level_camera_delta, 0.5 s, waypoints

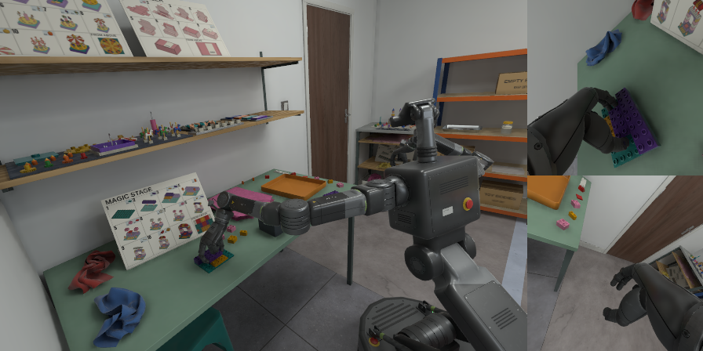R 723 514 1370, 0 100 0, -37 0 93, 44, tips 15 17 125, 24 76 125, 6 76 125, -10 40 66, -21 39 60. L -260 620 842, 1 100 0, 68 -1 74, 61, tips 15 -7 124, 24 -84 125, 6 -84 125, -10 -43 56, -22 -41 51. Base. Camera 648, -3 34 94, 100 9 0

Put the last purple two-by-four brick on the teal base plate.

R500501500500500500501t500500500i500500500m500500500r500501499l500500500 L501472500500501501516t500507500i500492500m500491500r500501504l500501503 B500500500
